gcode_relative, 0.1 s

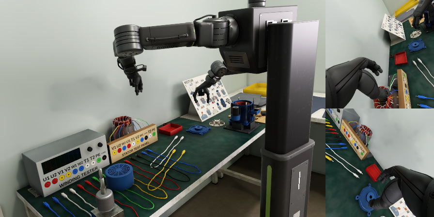R 427 -24 215, -1 -1 -100, 86 51 -2, 52, tips 12 7 105, 20 72 105, 5 72 105, -9 34 55, -18 33 50. L 512 320 323, 0 0 -100, -75 66 0, 44, tips 13 -11 105, 20 -68 105, 5 -68 105, -8 -34 55, -18 -33 50. Base. Camera -664 909 627, 81 -50 -29, -54 -84 -8

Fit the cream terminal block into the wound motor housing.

T1 G91 G1 X4.9 Y-13.5 Z-2.1 A-0.4 B0.3 C-4.0 S52.8
